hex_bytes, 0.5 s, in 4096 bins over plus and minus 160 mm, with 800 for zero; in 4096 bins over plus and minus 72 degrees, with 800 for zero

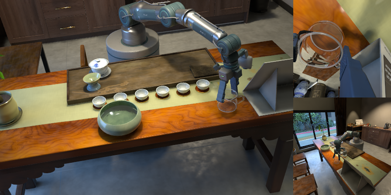R 347 922 1195, 17 98 -5, 77 -10 63, 83. Base. Camera 977, -4 61 79, 100 6 0

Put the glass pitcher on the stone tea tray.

7EE8097AB8008008004FA800800800
